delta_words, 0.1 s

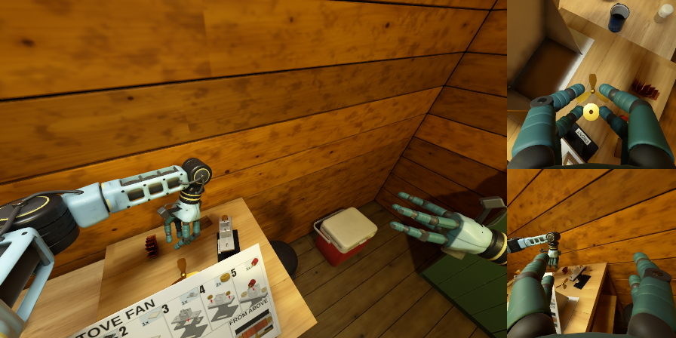R 353 343 275, -76 7 65, 62 37 69, 112, tips 19 -66 131, 19 66 131, -19 66 131, -19 -66 131. L -226 507 294, -30 85 -44, -82 0 57, 19, tips 19 18 131, 19 -17 131, -19 -18 132, -19 18 131. Base. Camera 713, 0 62 78, 100 0 0

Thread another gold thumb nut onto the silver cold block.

R right 0 tipaway 0 L right 75 down 1 away 9 ccw 17 open 1t500500500i500499500m500510497r500490497 B500500500
